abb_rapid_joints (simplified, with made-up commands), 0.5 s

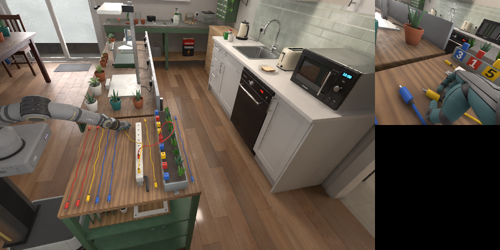R joints 20 66 41 91 -47 3 26, 557 208 801, -13 39 -91, 95 32 0, 12, tips 14 22 90, 14 57 91, 6 36 63. Torso joints 564. Base. Camera 696 -763 1595, 22 75 -63, 97 -24 6
MoveAbsJ [19.9,65.9,41.4,91.2,-46.8,2.8,26.3], v10, fine, tool0;
g_MoveTo 11.6;
Set_thumb [14.4,22.3,90.2];
Set_index [14.3,56.9,91.4];
Set_middle [5.6,36.1,62.6];
Set_torso [564.0];
Set_base [0.0,0.0,0.0];

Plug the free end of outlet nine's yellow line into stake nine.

MoveAbsJ [19.6,66.1,41.0,91.0,-46.7,2.5,26.3], v10, fine, tool0;
g_MoveTo 5.6;
Set_thumb [14.4,27.3,90.2];
Set_index [14.3,51.9,91.4];
Set_middle [5.6,36.2,61.8];
Set_base [0.0,-0.2,0.0];
